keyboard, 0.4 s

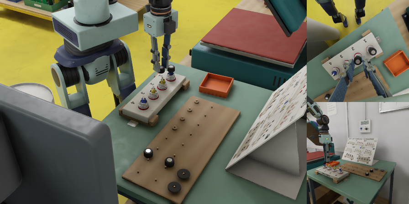R 17 642 1052, 0 100 0, 75 0 66, 25. Base. Camera 771, -1 61 79, 100 1 0

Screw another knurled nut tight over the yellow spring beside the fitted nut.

> d4 f16 s6 x6
